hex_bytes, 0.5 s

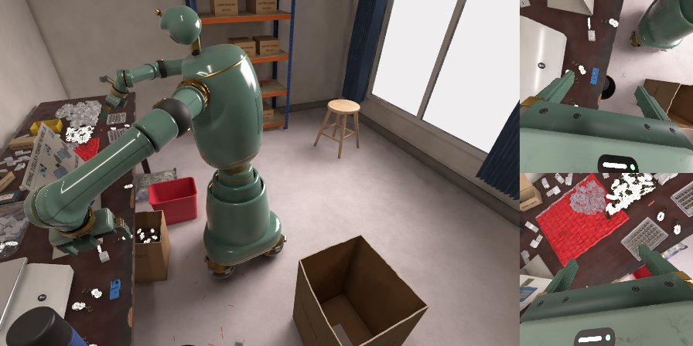R -716 538 1223, -61 79 3, 6 0 100, 110. L -386 528 439, -11 93 35, 93 -2 36, 110. Base. Camera 1450, 0 59 81, 100 0 0

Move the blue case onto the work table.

6AC8039B980080080000072D7FBA04800800800000800800800
